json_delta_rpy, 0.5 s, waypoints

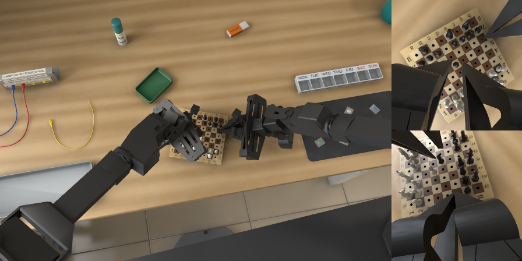R 419 -96 21, 26 60 -76, 92 -40 0, 0. L 433 -23 37, 16 -39 -91, -93 -38 0, 15. Camera 172 36 886, 29 -7 -95, -23 -97 0

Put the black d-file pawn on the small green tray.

{"right": {"position": {"x": -0.1, "y": -0.1, "z": 0.2}}, "left": {"position": {"x": 0.9, "y": 0.9, "z": -6.8}, "rotation": {"roll": 0.0, "pitch": 0.2, "yaw": -0.1}}}
